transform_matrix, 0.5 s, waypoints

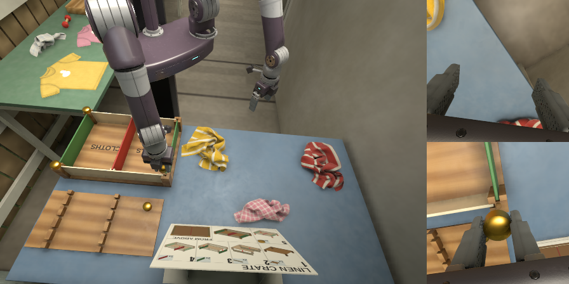R 422 -302 964, -1 0 -100, 70 71 -1, 33. L 454 196 1022, 0 0 -100, 0 100 0, 94. Base. Camera 767 -408 1644, -38 40 -83, 66 75 6
right matrix: -0.712 0.702 -0.011 0.422 0.702 0.712 -0.004 -0.302 0.005 -0.010 -1.000 0.964; gripper: 0.033
left matrix: -1.000 0.000 -0.002 0.454 0.000 1.000 0.001 0.196 0.002 0.001 -1.000 1.022; gripper: 0.094
base: 0.000 0.000 0.000

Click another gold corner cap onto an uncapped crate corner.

right matrix: -0.712 0.702 -0.011 0.422 0.702 0.712 -0.003 -0.302 0.005 -0.010 -1.000 0.947; gripper: 0.000
